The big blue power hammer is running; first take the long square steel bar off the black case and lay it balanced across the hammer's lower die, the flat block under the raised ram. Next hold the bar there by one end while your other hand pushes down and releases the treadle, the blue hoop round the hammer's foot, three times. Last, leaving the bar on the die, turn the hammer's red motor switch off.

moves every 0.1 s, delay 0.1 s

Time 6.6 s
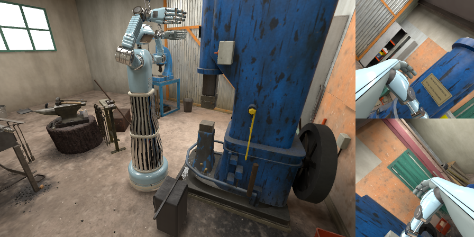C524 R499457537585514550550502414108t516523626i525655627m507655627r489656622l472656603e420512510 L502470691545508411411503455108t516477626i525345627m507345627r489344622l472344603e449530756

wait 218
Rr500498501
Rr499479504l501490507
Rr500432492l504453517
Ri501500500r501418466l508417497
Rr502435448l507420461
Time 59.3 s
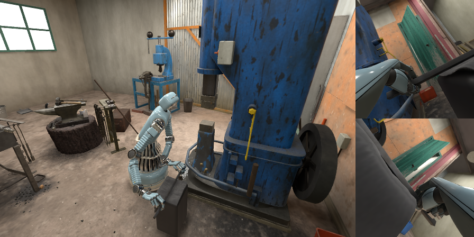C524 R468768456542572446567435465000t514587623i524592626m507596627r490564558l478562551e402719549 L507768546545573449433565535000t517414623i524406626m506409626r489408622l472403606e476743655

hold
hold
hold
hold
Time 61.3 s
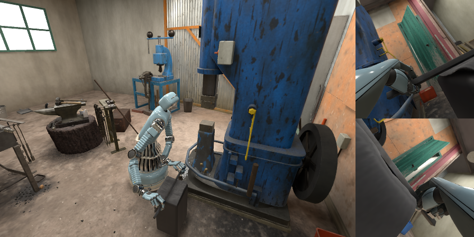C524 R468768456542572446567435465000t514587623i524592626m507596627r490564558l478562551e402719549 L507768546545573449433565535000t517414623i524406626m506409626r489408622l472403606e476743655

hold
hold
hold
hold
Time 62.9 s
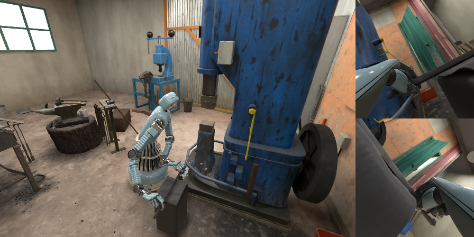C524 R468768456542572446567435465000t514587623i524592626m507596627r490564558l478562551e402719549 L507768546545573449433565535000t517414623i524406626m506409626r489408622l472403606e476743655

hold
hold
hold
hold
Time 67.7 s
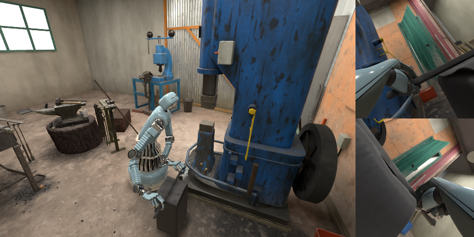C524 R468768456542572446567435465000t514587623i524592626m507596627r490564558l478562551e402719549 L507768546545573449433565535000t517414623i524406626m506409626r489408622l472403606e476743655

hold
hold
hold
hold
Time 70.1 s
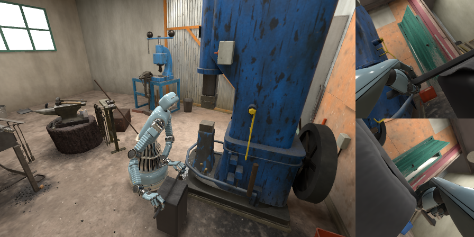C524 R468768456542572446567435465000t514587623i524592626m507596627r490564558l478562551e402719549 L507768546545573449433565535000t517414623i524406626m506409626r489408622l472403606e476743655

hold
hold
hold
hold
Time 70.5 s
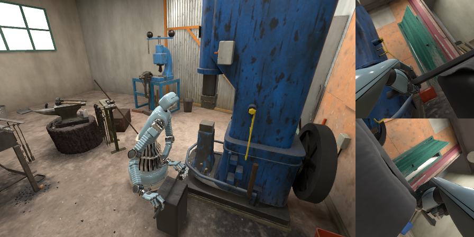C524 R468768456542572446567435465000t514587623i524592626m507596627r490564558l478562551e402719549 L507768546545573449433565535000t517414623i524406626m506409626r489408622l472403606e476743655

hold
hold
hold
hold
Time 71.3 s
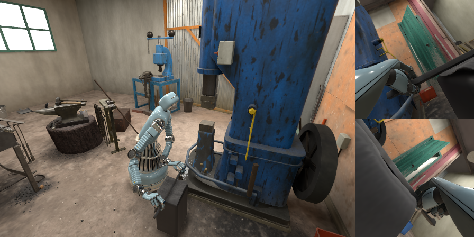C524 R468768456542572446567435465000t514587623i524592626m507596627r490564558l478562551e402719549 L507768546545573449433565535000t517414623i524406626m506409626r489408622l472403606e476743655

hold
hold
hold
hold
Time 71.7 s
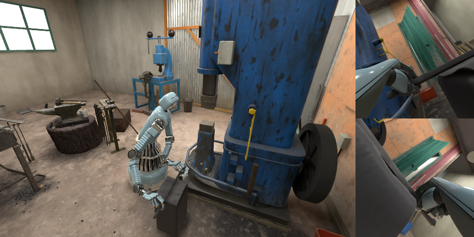C524 R468768456542572446567435465000t514587623i524592626m507596627r490564558l478562551e402719549 L507768546545573449433565535000t517414623i524406626m506409626r489408622l472403606e476743655

hold
hold
hold
hold
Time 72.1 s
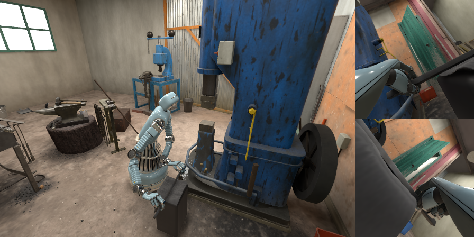C524 R468768456542572446567435465000t514587623i524592626m507596627r490564558l478562551e402719549 L507768546545573449433565535000t517414623i524406626m506409626r489408622l472403606e476743655

hold
hold
hold
hold
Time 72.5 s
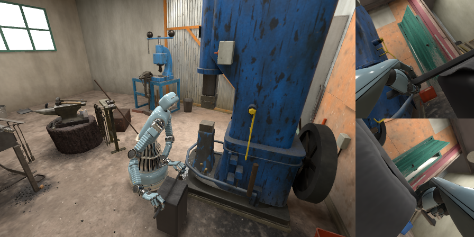C524 R468768456542572446567435465000t514587623i524592626m507596627r490564558l478562551e402719549 L507768546545573449433565535000t517414623i524406626m506409626r489408622l472403606e476743655

hold
hold
hold
hold
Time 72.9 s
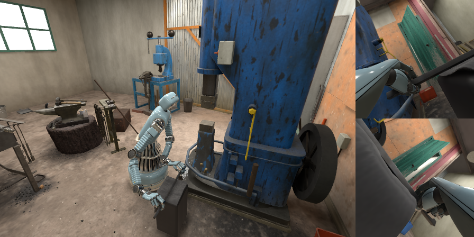C524 R468768456542572446567435465000t514587623i524592626m507596627r490564558l478562551e402719549 L507768546545573449433565535000t517414623i524406626m506409626r489408622l472403606e476743655

hold
hold
hold
hold
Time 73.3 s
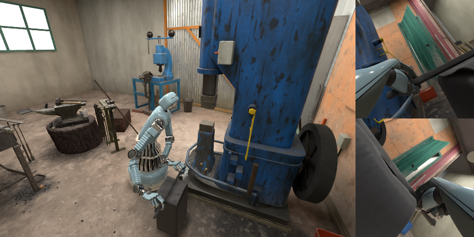C524 R468768456542572446567435465000t514587623i524592626m507596627r490564558l478562551e402719549 L507768546545573449433565535000t517414623i524406626m506409626r489408622l472403606e476743655

hold
hold
hold
hold
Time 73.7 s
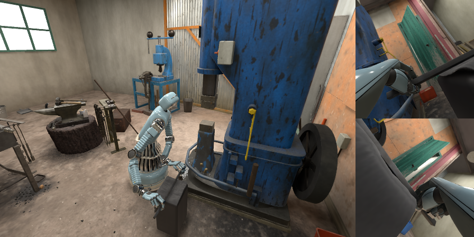C524 R468768456542572446567435465000t514587623i524592626m507596627r490564558l478562551e402719549 L507768546545573449433565535000t517414623i524406626m506409626r489408622l472403606e476743655

hold
hold
hold
hold
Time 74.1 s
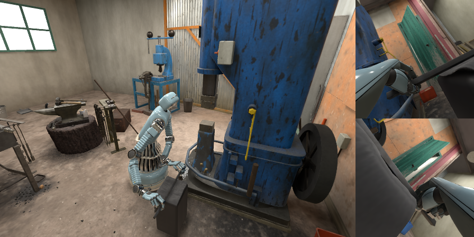C524 R468768456542572446567435465000t514587623i524592626m507596627r490564558l478562551e402719549 L507768546545573449433565535000t517414623i524406626m506409626r489408622l472403606e476743655

hold
hold
hold
hold
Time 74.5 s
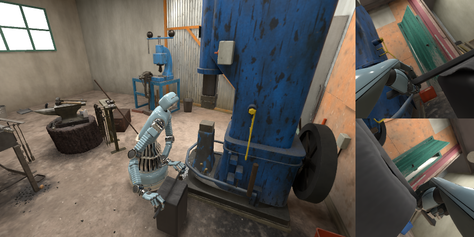C524 R468768456542572446567435465000t514587623i524592626m507596627r490564558l478562551e402719549 L507768546545573449433565535000t517414623i524406626m506409626r489408622l472403606e476743655

hold
hold
hold
hold
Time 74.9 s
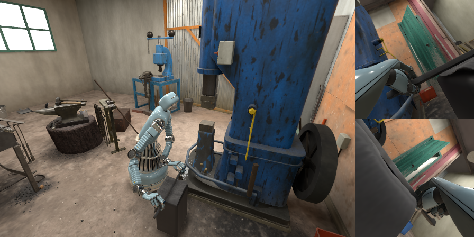C524 R468768456542572446567435465000t514587623i524592626m507596627r490564558l478562551e402719549 L507768546545573449433565535000t517414623i524406626m506409626r489408622l472403606e476743655

hold
hold
hold
hold
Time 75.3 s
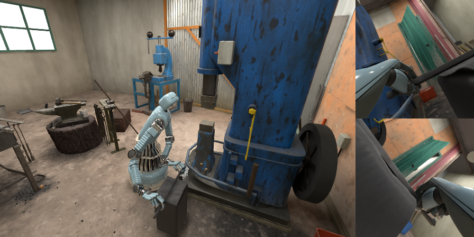C524 R468768456542572446567435465000t514587623i524592626m507596627r490564558l478562551e402719549 L507768546545573449433565535000t517414623i524406626m506409626r489408622l472403606e476743655

hold
hold
hold
hold
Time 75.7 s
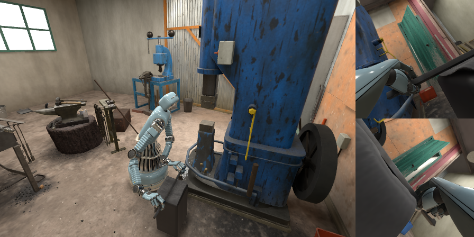C524 R468768456542572446567435465000t514587623i524592626m507596627r490564558l478562551e402719549 L507768546545573449433565535000t517414623i524406626m506409626r489408622l472403606e476743655

hold
hold
hold
hold
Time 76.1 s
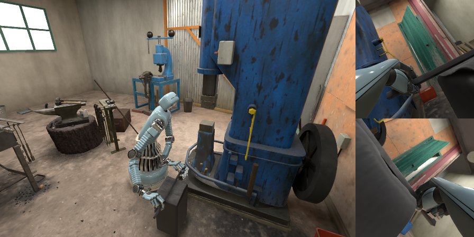C524 R468768456542572446567435465000t514587623i524592626m507596627r490564558l478562551e402719549 L507768546545573449433565535000t517414623i524406626m506409626r489408622l472403606e476743655

hold
hold
hold
hold
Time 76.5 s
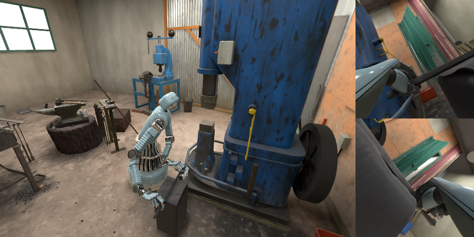C524 R468768456542572446567435465000t514587623i524592626m507596627r490564558l478562551e402719549 L507768546545573449433565535000t517414623i524406626m506409626r489408622l472403606e476743655

hold
hold
hold
hold
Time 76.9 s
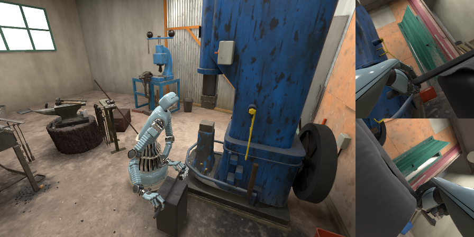C524 R468768456542572446567435465000t514587623i524592626m507596627r490564558l478562551e402719549 L507768546545573449433565535000t517414623i524406626m506409626r489408622l472403606e476743655

hold
hold
hold
hold
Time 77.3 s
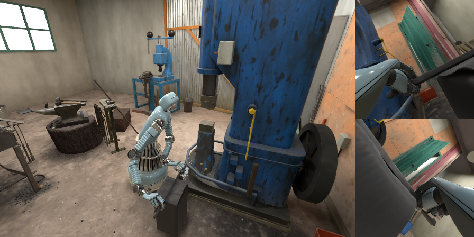C524 R468768456542572446567435465000t514587623i524592626m507596627r490564558l478562551e402719549 L507768546545573449433565535000t517414623i524406626m506409626r489408622l472403606e476743655

hold
hold
hold
hold
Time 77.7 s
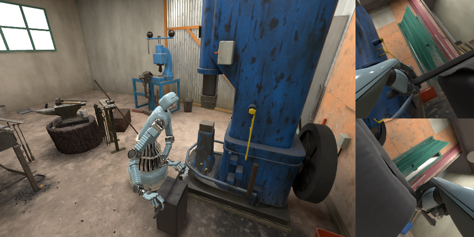C524 R468768456542572446567435465000t514587623i524592626m507596627r490564558l478562551e402719549 L507768546545573449433565535000t517414623i524406626m506409626r489408622l472403606e476743655

hold
hold
hold
hold
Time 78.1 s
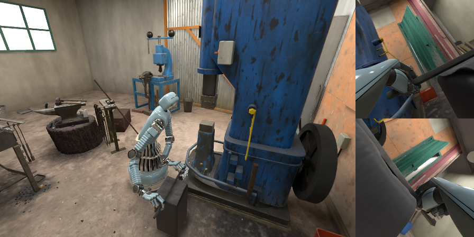C524 R468768456542572446567435465000t514587623i524592626m507596627r490564558l478562551e402719549 L507768546545573449433565535000t517414623i524406626m506409626r489408622l472403606e476743655

hold
hold
hold
hold
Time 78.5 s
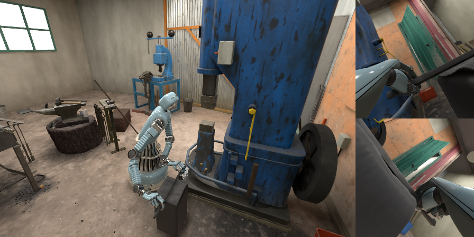C524 R468768456542572446567435465000t514587623i524592626m507596627r490564558l478562551e402719549 L507768546545573449433565535000t517414623i524406626m506409626r489408622l472403606e476743655

hold
hold
hold
hold
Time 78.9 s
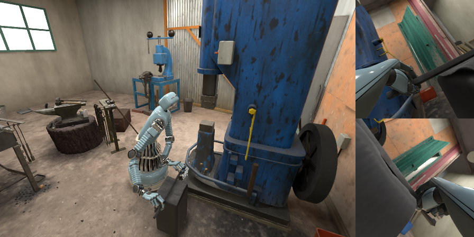C524 R468768456542572446567435465000t514587623i524592626m507596627r490564558l478562551e402719549 L507768546545573449433565535000t517414623i524406626m506409626r489408622l472403606e476743655

hold
hold
hold
hold
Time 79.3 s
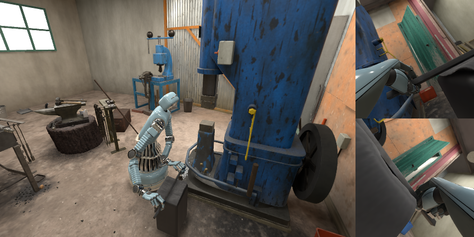C524 R468768456542572446567435465000t514587623i524592626m507596627r490564558l478562551e402719549 L507768546545573449433565535000t517414623i524406626m506409626r489408622l472403606e476743655

hold
hold
hold
hold
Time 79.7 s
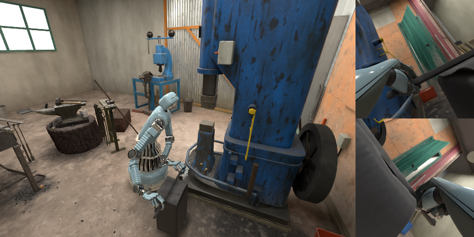C524 R468768456542572446567435465000t514587623i524592626m507596627r490564558l478562551e402719549 L507768546545573449433565535000t517414623i524406626m506409626r489408622l472403606e476743655

hold
hold
hold
hold
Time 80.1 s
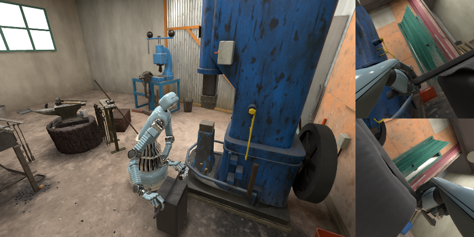C524 R468768456542572446567435465000t514587623i524592626m507596627r490564558l478562551e402719549 L507768546545573449433565535000t517414623i524406626m506409626r489408622l472403606e476743655

hold
hold
hold
hold
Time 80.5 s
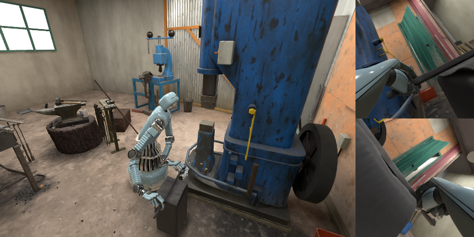C524 R468768456542572446567435465000t514587623i524592626m507596627r490564558l478562551e402719549 L507768546545573449433565535000t517414623i524406626m506409626r489408622l472403606e476743655

hold
hold
hold
hold
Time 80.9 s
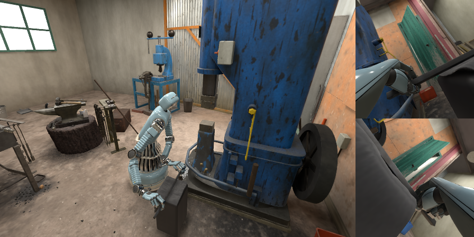C524 R468768456542572446567435465000t514587623i524592626m507596627r490564558l478562551e402719549 L507768546545573449433565535000t517414623i524406626m506409626r489408622l472403606e476743655

hold
hold
hold
hold
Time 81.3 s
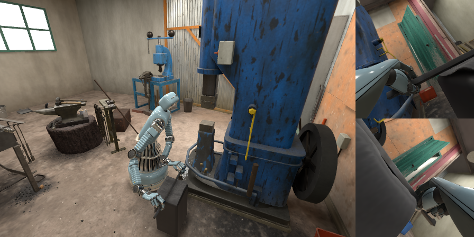C524 R468768456542572446567435465000t514587623i524592626m507596627r490564558l478562551e402719549 L507768546545573449433565535000t517414623i524406626m506409626r489408622l472403606e476743655

hold
hold
hold
hold
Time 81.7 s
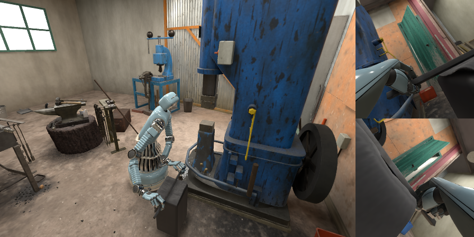C524 R468768456542572446567435465000t514587623i524592626m507596627r490564558l478562551e402719549 L507768546545573449433565535000t517414623i524406626m506409626r489408622l472403606e476743655

hold
hold
hold
hold
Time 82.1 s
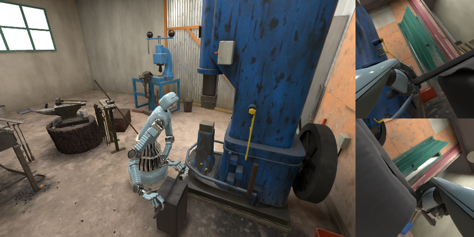C524 R468768456542572446567435465000t514587623i524592626m507596627r490564558l478562551e402719549 L507768546545573449433565535000t517414623i524406626m506409626r489408622l472403606e476743655

hold
Re497495497
Re494488492
Re494485487
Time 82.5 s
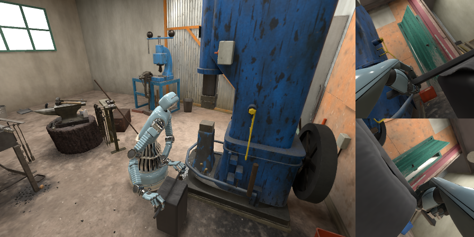C524 R468768456542572446567435465000t514587623i524592626m507596627r490564558l478562551e401717547 L507768546545573449433565535000t517414623i524406626m506409626r489408622l472403606e476743655

Re495483485
Re496482484
R499498501e498483482
Re500482481
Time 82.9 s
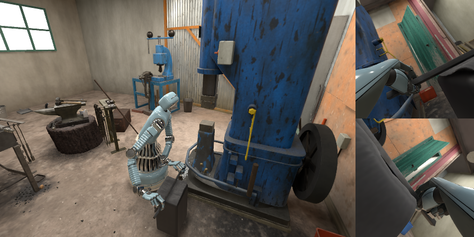C524 R468768456542572445567435466000t514587623i524592626m507596627r490564558l478562551e400710540 L507769546545573449433565535000t517414623i524406626m506409626r489408622l472403606e475743655

Re502482481
Re504483481
Re506483481
Re508483481
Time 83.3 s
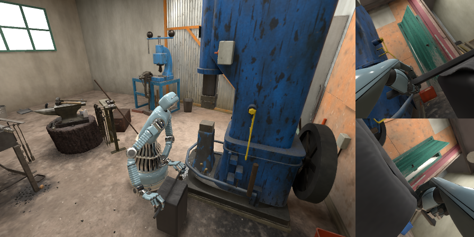C524 R468768456543572445567434466000t514587623i524592626m507596627r490564558l478562551e402702531 L507768546545573449433565535000t517414623i524406626m506409626r489408622l472403606e476743655

Re510484481
Re514484479
Re515485481
R500498500e516489483
